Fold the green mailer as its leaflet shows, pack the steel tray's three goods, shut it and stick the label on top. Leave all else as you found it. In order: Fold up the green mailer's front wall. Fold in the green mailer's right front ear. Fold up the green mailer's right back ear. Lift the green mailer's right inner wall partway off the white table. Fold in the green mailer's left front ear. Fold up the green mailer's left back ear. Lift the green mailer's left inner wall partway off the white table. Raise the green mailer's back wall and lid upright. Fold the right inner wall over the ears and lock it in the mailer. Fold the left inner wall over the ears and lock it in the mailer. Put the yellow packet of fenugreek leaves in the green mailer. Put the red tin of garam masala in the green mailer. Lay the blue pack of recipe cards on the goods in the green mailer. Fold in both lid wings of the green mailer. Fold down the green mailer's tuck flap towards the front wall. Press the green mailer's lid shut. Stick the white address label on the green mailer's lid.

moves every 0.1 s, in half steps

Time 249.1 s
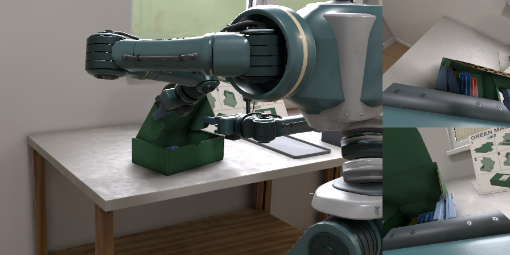C514 R513586638432505573573503568002e617578633 L478579601443560555568497573002e458529518

L496504498500498500500
R500500502500500500500
hold
L498502498500498502514
R502500502500498498500 L500500496
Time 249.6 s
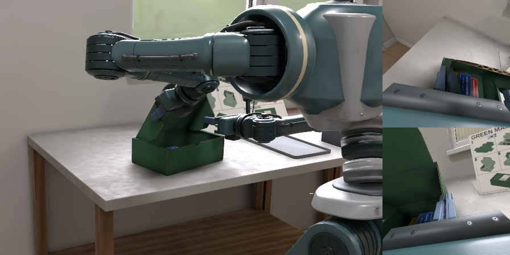C514 R513586638432506573573503568002e617578633 L477579601442560555567497574011e458529518

R502498502502496498500 L507494493500500500519
R502500500504496498500 L518474476496506496500e494478481
R502500500502498500500 L526460458493514491507e488464457
L518462453485530485500
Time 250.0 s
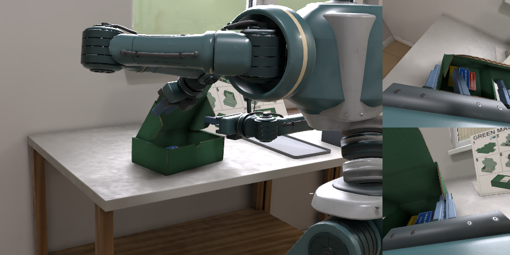C514 R513586638430505571571501570002e619577634 L482574595449565557573497568031e457525513

L506470458478542478505
L499470468474548478500
L498462476474550481505
L497456486473550491500
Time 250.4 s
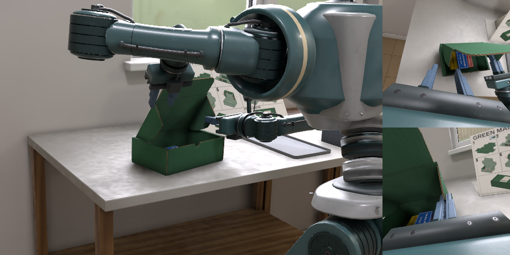C514 R513586638430505571571501570002e619576634 L481566588480581556592495540041e456517493

L495454493470552501505
L494452497467554507500
L496452502469554507505
L499456512469554507500
